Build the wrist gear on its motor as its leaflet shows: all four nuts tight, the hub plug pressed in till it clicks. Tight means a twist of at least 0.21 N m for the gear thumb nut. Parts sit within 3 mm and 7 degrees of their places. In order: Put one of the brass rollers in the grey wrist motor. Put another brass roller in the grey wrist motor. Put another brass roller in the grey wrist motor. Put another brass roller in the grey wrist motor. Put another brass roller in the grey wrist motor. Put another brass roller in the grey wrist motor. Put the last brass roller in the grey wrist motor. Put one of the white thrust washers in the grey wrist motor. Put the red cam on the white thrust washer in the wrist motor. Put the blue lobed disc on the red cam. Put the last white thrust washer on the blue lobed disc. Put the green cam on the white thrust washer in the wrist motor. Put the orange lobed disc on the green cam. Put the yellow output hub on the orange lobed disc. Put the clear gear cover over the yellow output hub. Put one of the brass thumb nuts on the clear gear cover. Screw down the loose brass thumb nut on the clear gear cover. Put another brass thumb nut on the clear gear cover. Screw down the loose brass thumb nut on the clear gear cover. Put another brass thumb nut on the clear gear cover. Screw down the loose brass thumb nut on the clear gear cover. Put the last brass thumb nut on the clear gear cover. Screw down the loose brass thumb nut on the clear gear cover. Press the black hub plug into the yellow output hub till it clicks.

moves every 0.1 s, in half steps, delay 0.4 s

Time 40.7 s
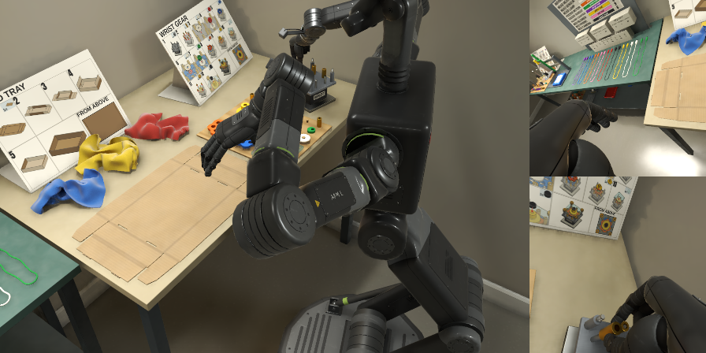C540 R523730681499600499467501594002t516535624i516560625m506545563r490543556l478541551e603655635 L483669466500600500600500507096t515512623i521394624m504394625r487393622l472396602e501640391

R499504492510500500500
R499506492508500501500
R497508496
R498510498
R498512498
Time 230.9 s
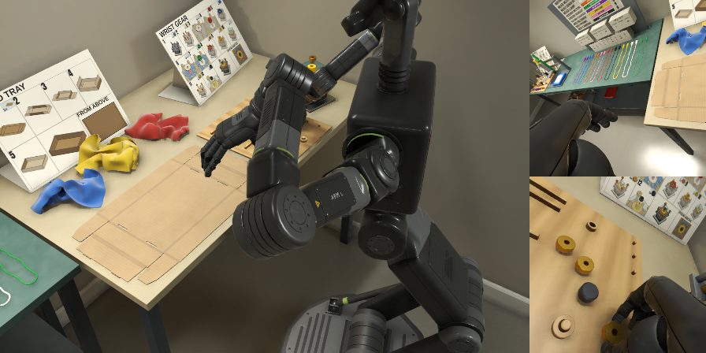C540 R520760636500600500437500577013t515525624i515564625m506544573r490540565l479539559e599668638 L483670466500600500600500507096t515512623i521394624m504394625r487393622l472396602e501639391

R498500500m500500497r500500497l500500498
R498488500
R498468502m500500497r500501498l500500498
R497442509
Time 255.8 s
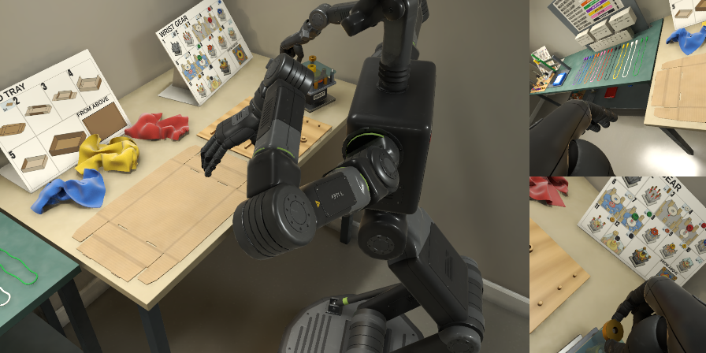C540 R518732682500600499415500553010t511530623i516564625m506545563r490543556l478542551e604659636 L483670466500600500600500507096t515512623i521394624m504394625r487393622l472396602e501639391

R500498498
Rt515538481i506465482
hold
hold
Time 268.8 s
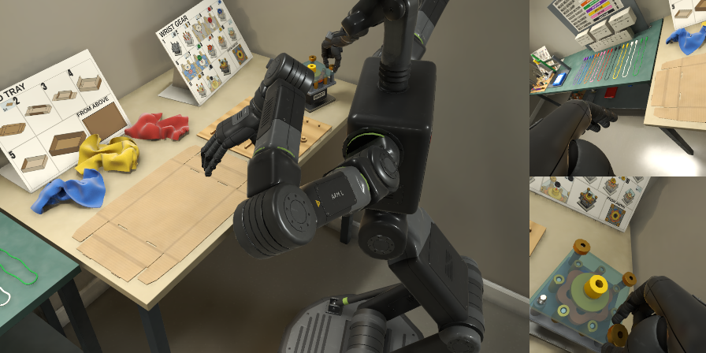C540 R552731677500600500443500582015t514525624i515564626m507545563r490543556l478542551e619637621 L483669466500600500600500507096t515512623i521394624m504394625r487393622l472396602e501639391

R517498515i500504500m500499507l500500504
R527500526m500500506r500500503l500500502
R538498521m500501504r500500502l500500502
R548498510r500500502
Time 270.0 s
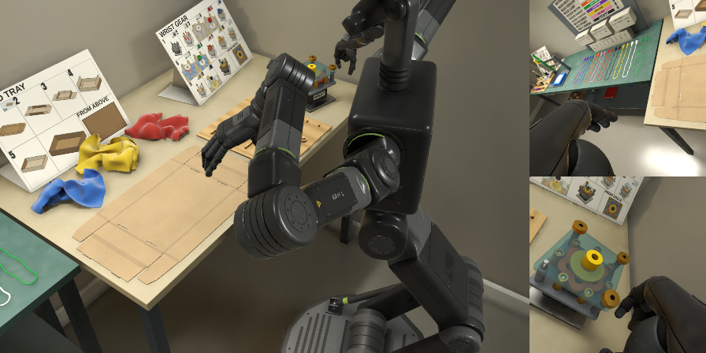C540 R564730672500600500443500582026t515518624i515574625m507544574r490540566l478540559e623631615 L483669466500600500600500507096t515512623i521394624m504394625r487393622l472396602e501639391

R458502518i500510501
R485500527i500503500
R507498529i500499500
R529496525
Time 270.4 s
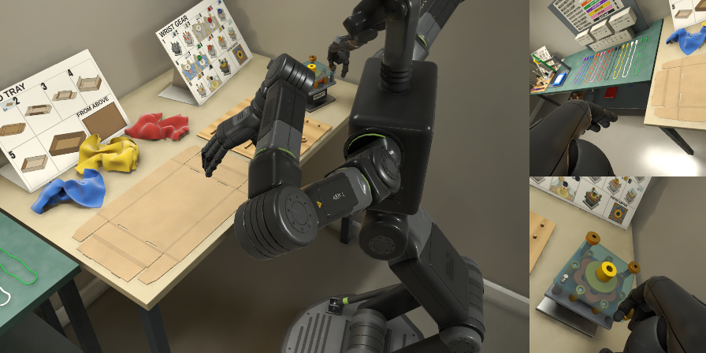C540 R556730668500600500443500582024t515518624i515571625m507544574r490540566l479539560e625636616 L483669465500600500600500507096t515512623i521394624m504394625r487393622l472396602e500639391

R540498519
R546498508
R546498496i500494499
R533498480i500492499
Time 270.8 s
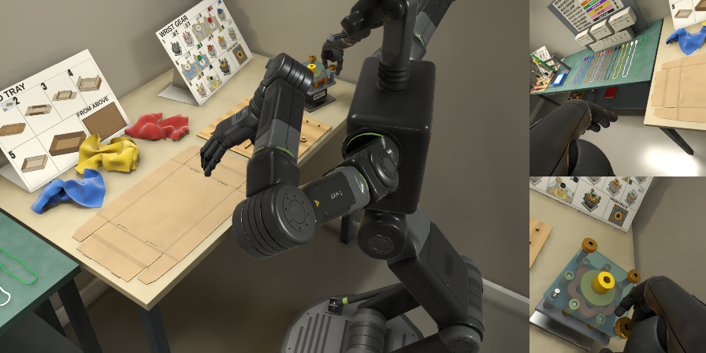C540 R554731674500600500443500582027t515518624i515576625m507544574r490540566l479539560e621637620 L483669466500600500600500507096t515512623i521394624m504394625r487393622l472396602e501639391

R513498471
R488498470i500499500
R468500471i500501501
R453500478
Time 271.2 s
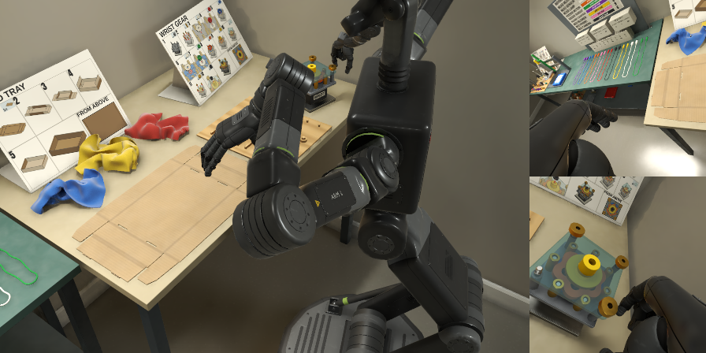C540 R564731675500600500443500582026t515518624i515575625m507544574r490540566l479539560e623632616 L483669466500600500600500507096t515512623i521394624m504394625r487393622l472396602e501639391

R443500488i501504501
R446500504i501508501
R458502518i500510501
R484500525i500504500
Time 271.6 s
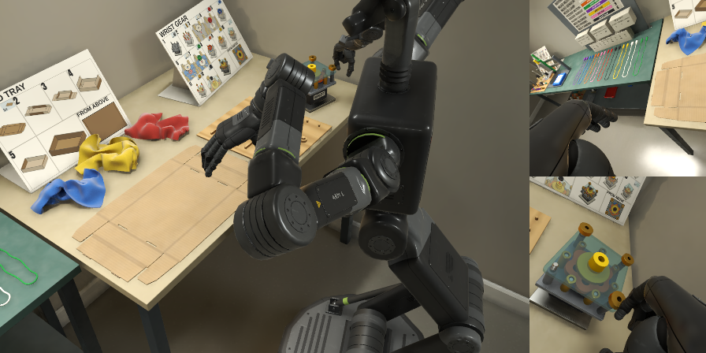C540 R562730670500600500444500583024t515518624i515570625m507544574r490540566l479539560e626634614 L483669466500600500600500507096t515512623i521394624m504394625r487393622l472396602e501639391

R507498529i499500500
R529496525e501492496
R540498519i500498500
R546498508
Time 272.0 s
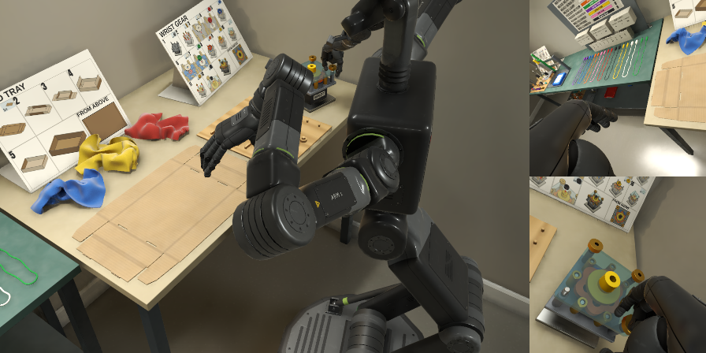C540 R552731671500600500443500582027t515518624i516577626m507544574r490540566l479539560e623638619 L482670466500600500600500507096t515512623i521394624m504394625r487393622l472396602e501640391

R548498497i500494499
R531498480i500492499
R511498472
R488498468i500499500
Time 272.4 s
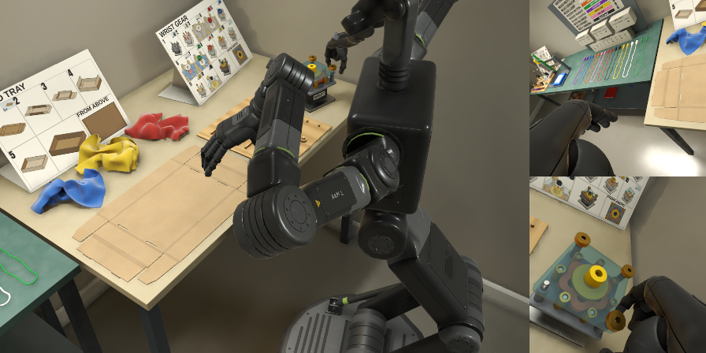C540 R559731676500600500443500582029t515518624i515581626m507544574r490540566l479539560e623636618 L483669466500600500600500507096t515512623i521394624m504394625r487393622l472396602e501639391

R470500471i500501500
R453500478i500502500
R443500488i501504501
R446500504i501508502
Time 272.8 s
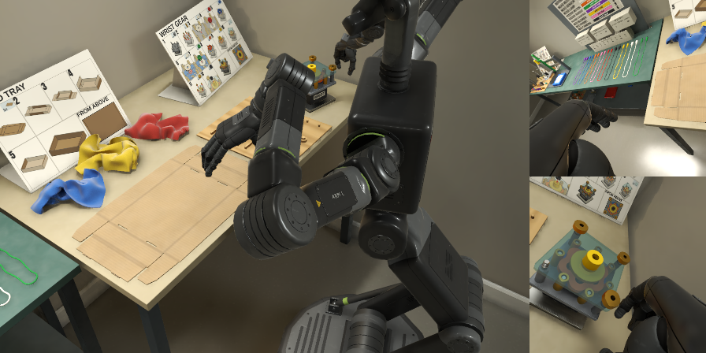C540 R564731672500600500443500582026t515518624i515573625m507544574r490540566l479539560e626634615 L483669466500600500600500507096t515512623i521394624m504394625r487393622l472396602e501639391

R458502518i500510502
R483500528i500503500
R507498529i500499499
R529496525
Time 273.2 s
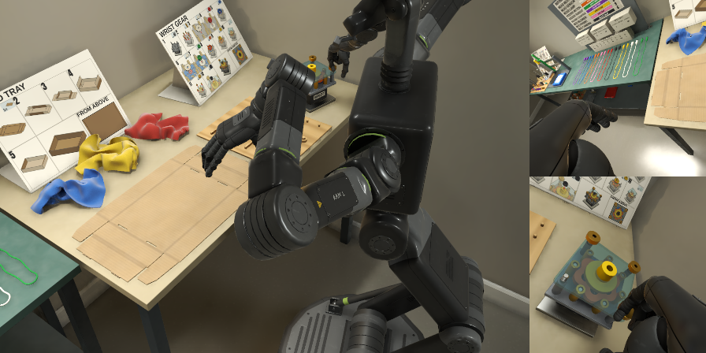C540 R556730668500600500443500582024t515518624i516571625m507544574r490540566l479539560e627638616 L483669465500600500600500507096t515512623i521394624m504394625r487393622l472396602e500639391

R542496519
R546498508i499498500
R546500496
R533500480i499493500
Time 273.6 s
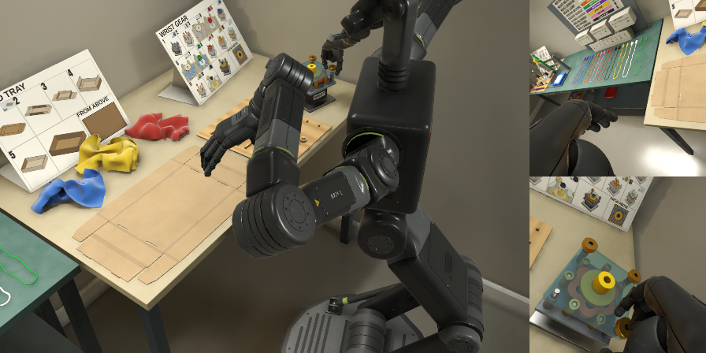C540 R555731675500600500443500582027t515518624i516577625m507544574r490540566l479539560e623638619 L483669466500600500600500507096t515512623i521394624m504394625r487393622l472396602e501639391

R513498471i500495500
R488498468i500499500
R468498471i500501500
R453498478
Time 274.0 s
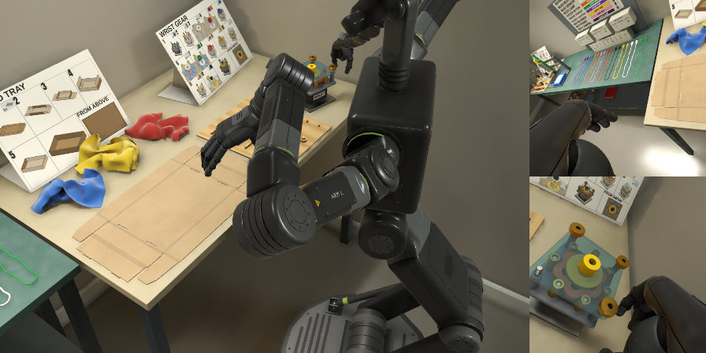C540 R564731675500600500443500582027t515518624i515575625m507544574r490540566l479539560e625635615 L483669466500600500600500507096t515512623i521394624m504394625r487393622l472396602e501639391

R441498486i501504500
R443500502i501508501
R458502516i500509501
R478502514i500503500
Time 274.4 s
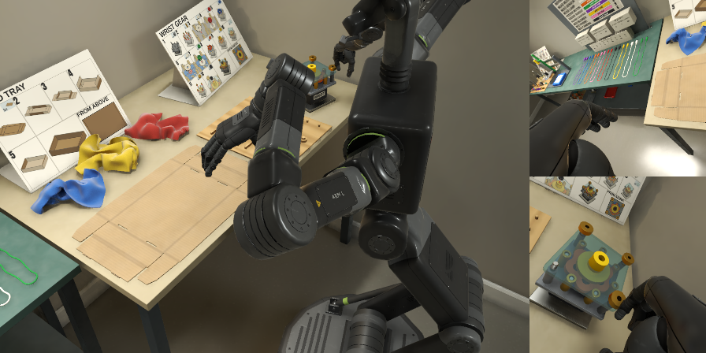C540 R562731670500600500444500583024t515518624i514570625m507544574r490540566l479539560e628636614 L483669466500600500600500507096t515512623i521394624m504394625r487393622l472396602e501639391

Ri500499500
hold
hold
hold
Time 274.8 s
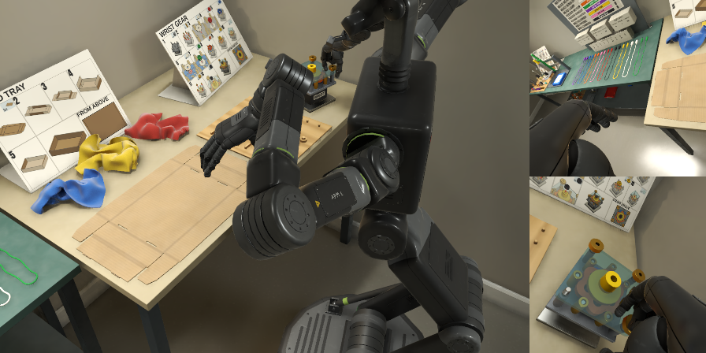C540 R552731671500600500443501582027t515518624i515577625m507544574r490540566l479539560e624641619 L482670466500600500600500507096t515512623i521394624m504394625r487393622l472396602e501639391

R502496512
R511496525e500498498
R527496528
R540498521
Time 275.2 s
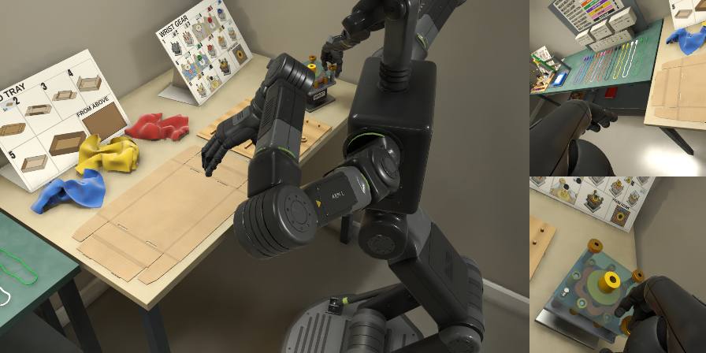C540 R552731671500600500443500582026t515518624i515575625m507544574r490540566l479539560e624641619 L483669466500600500600500507096t515512623i521394624m504394625r487393622l472396602e501639391

R550498509i499499500
R550500495i499495500
R533498480i500493499
R511498472
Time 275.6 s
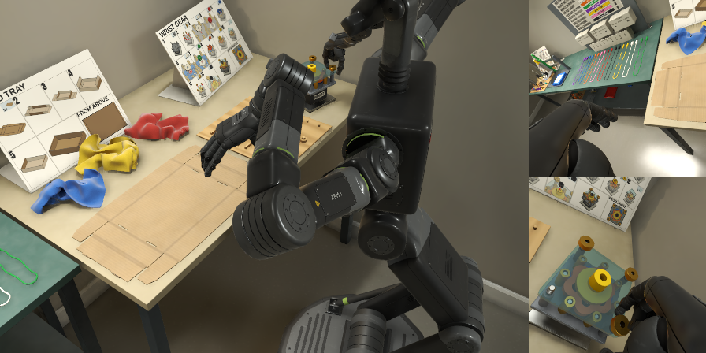C540 R556731676500600500443500582029t515518624i516580626m507544574r490540566l479539560e624639618 L483670466500600500600500507096t515512623i521394624m504394625r487393622l472396602e501640391

R488498470i500499500
R468500471i500501500
R454498480
R443500486i501504501
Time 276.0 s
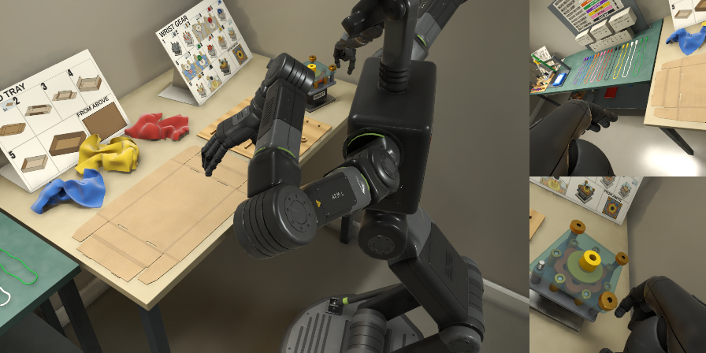C540 R564731673500600500443500582026t515518624i515574625m507544574r490540566l479539560e627636614 L483669466500600500600500507096t515512623i521394624m504394625r487393622l472396602e501640391

R448500503
R458502516i500509502
R485500527i500503500
R505498530i500500499
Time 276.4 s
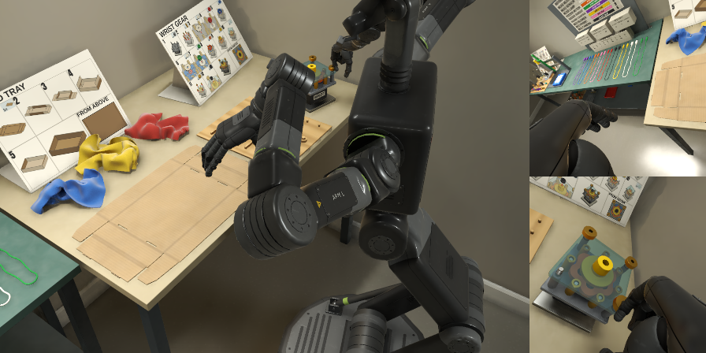C540 R558730669500600500444500583023t515518624i515569624m507544574r490540566l479539560e628640616 L483669465500600500600500507096t515512623i521394624m504394625r487393622l472396602e500640391

R529496525
R542498519i500499500
R548498508
R546498496i499494500
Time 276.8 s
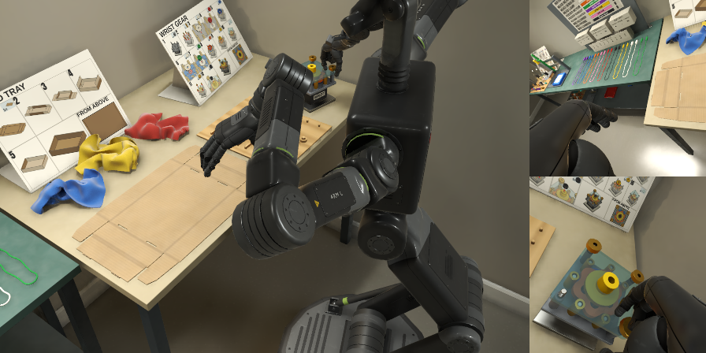C540 R553731673500600500443500582027t515518624i515577626m507544574r490540566l479539560e625642619 L482670466500600500600500507096t515512623i521394624m504394625r487393622l472396602e501640391

R531498480i500492500
R513498471
R488500468i500499500
R468498471i500501500
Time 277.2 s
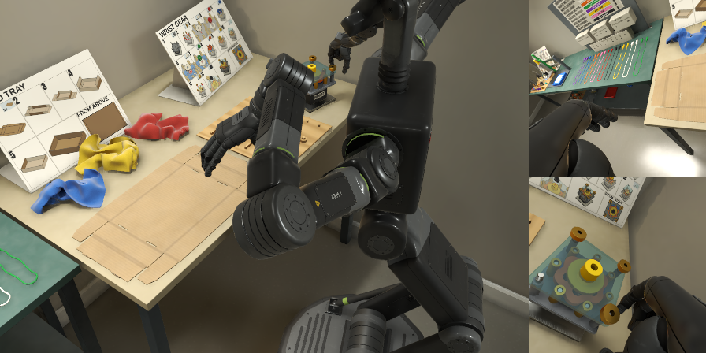C540 R562731676500600500443500582028t515518624i515578626m507544574r490540566l479539560e626637616 L483669466500600500600500507096t515512623i521394624m504394625r487393622l472396602e501639391

R454498480
R443498488i501504500e496528521
R446500504i500508501
R458502518i500509501
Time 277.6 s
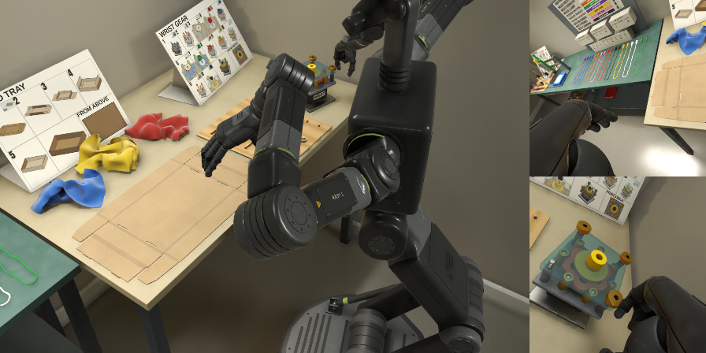C540 R563731671500600500443500582025t515518624i515573625m507544574r490540566l479539560e629637614 L483669466500600500600500507096t515512623i521394624m504394625r487393622l472396602e501640391

R485502527i500503500
R507498529i500499500
R529496525
R542496519
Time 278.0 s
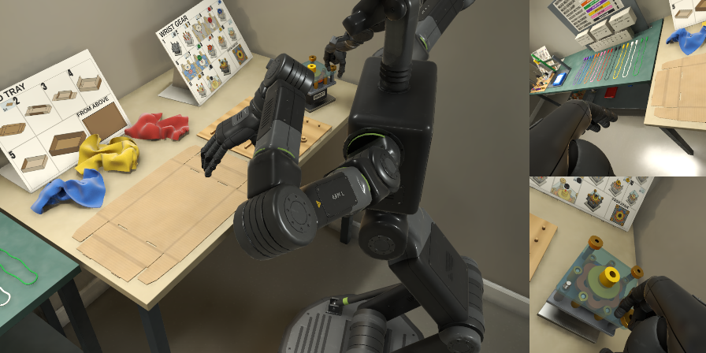C540 R553731669500600500443500582027t515518624i515576626m507544574r490540566l479539560e628642617 L483670465500600500600500507096t515512623i521394624m504394625r487393622l472396602e501639391

R548498508
R546498496i499494499
R531498480i500492499
R513498471i500495499
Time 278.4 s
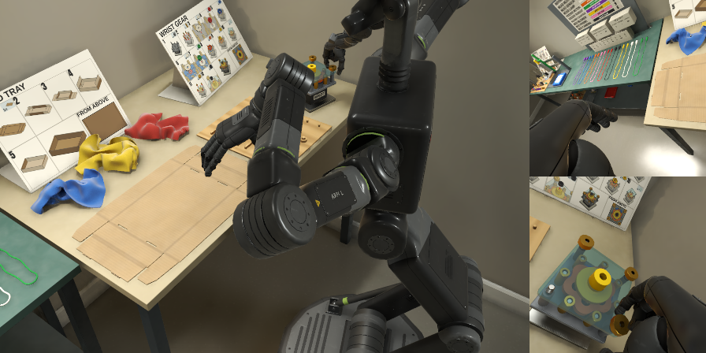C540 R557731676500600500443500582029t515518624i515581626m507544574r490540566l479539560e626641618 L483669466500600500600500507096t515512623i521394624m504394625r487393622l472396602e501639391

R488498468i500499500
R468500471i500501500
R454500480
R443500488i501504501
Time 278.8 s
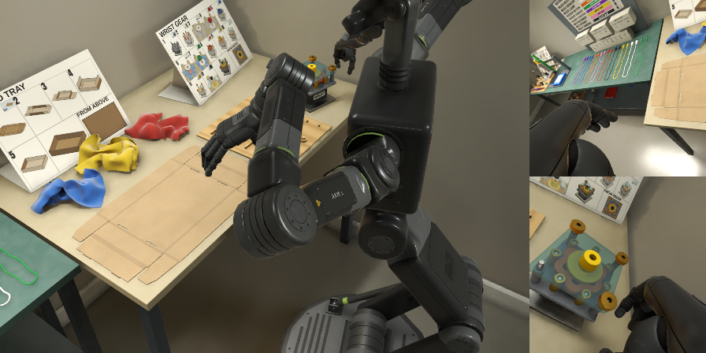C540 R564731674500600500443500582026t515518624i515574625m507544574r490540566l479539560e628638615 L483669466500600500600500507096t515512623i521394624m504394625r487393622l472396602e501639391

R446500504i501508501
R460502517i500509502
R485500527i500503500
R507498527i500499500
